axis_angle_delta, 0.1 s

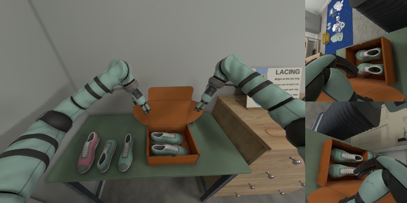R 580 -175 1083, 41 6 -91, -75 60 -29, 58, tips 13 4 105, 18 75 106, 3 75 105. L 530 129 1080, 40 7 -92, 50 82 27, 59, tips 12 -3 104, 18 -75 105, 4 -75 106. Base. Camera 142 12 1403, 80 12 -58, 13 -99 -1

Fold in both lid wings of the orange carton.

right position: 0.0 0.0 0.0; gripper: 5.8; thumb: 0.0 0.0 0.0; middle: 0.0 0.0 0.0
left position: 0.1 0.2 0.3; rotation: 0.28 -0.38 -0.88 2.3; thumb: 0.0 0.0 0.0; index: 0.0 0.0 0.0; middle: 0.0 0.0 0.0
base: 0.0 0.0 0.0
